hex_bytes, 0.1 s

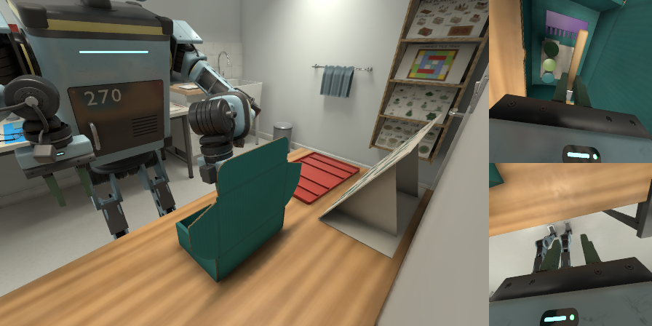R -367 284 400, -1 100 1, -70 0 -71, 38. L -36 328 421, 16 98 -15, 70 -21 -68, 13. Base. Camera 442, 0 45 89, 100 -1 0

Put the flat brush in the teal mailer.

800800800800800800A6A8037E68F3800800800FFF800800800
